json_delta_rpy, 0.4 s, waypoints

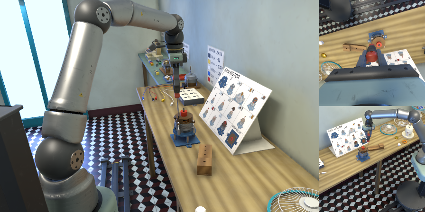R 566 -200 298, 0 0 -100, 96 28 0, 29. Base. Camera -439 -409 610, 89 25 -38, 25 -97 -7

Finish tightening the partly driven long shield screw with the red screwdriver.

{"arm": {"position": {"x": -1.9, "y": -0.5, "z": 0.0}, "rotation": {"roll": 0.1, "pitch": -0.1, "yaw": 47.5}, "grip": 0.19}, "base": {"forward": 0.1, "left": 0.0, "turn_left": 0.0}}
